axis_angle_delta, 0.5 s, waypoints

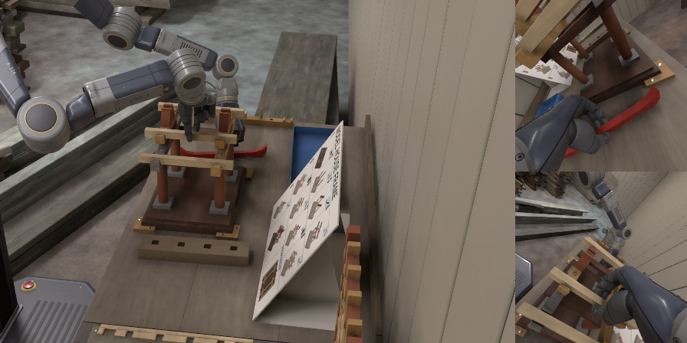R 524 -67 232, 0 0 -100, 0 100 0, 15, tips 15 32 125, 24 63 126, 6 61 126, -10 40 66, -21 39 60. L 558 220 18, 0 0 -100, -27 96 0, 11, tips 15 -34 124, 24 -59 126, 6 -60 125, -10 -42 56, -22 -42 51. Base. Camera 821 -1496 1026, -8 85 -52, 99 12 3

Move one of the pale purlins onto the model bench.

right position: 0.0 0.0 0.0; gripper: 0.0; thumb: 0.1 1.7 -0.6; index: -0.1 -0.9 -0.3; middle: 0.0 -0.8 -0.4; ring: 0.0 0.0 -0.4; little: 0.0 0.0 -0.2
left position: 0.0 0.0 0.0; gripper: 2.7; thumb: 0.0 0.7 0.0; index: 0.0 -0.9 0.0; middle: 0.0 -0.8 0.0; ring: 0.0 0.3 0.5; little: 0.0 0.1 0.3
base: 0.0 0.0 0.0
